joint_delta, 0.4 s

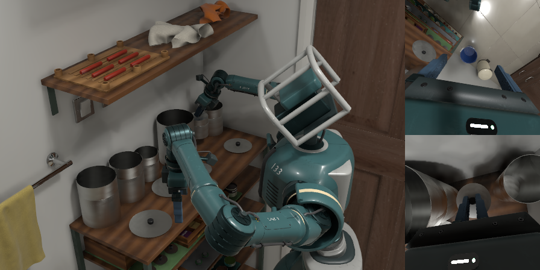R joints 112 99 -106 85 -103 67 17, 405 -676 161, 44 -25 -86, -48 -88 0, 15. L joints 126 44 -95 107 -59 102 -114, 380 170 329, 0 0 -100, 0 100 0, 110. Torso joints 393. Base. Camera 224 1253 1176, 7 -86 -50, -100 -7 -2

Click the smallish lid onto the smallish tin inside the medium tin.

R545603595708462668586485 L499502499503498498500500 T502 B500500500
